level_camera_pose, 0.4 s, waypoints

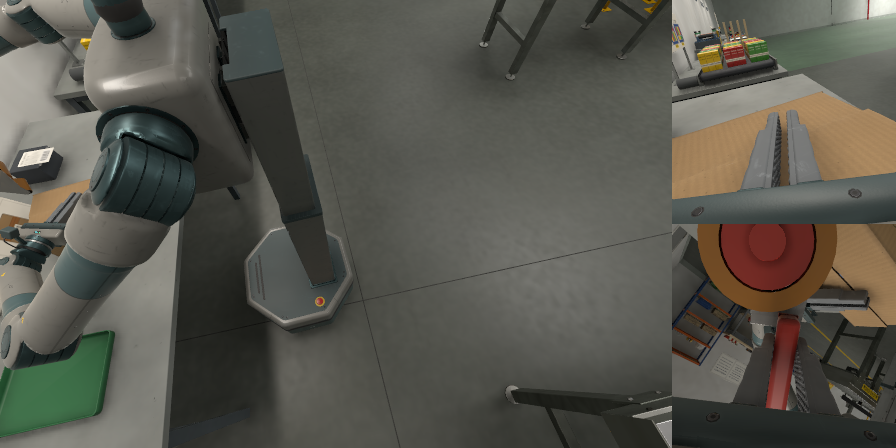R -997 532 527, 48 46 -74, 65 39 66, 22. L -861 697 500, 5 14 99, 100 0 -5, 8. Base. Camera 840, -5 88 48, 100 5 0
R251633382548546426565539566022 L285674375505514599600500495008 B500500500

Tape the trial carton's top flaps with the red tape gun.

R245635362540523411584528546000 L285675375505514599600500495009
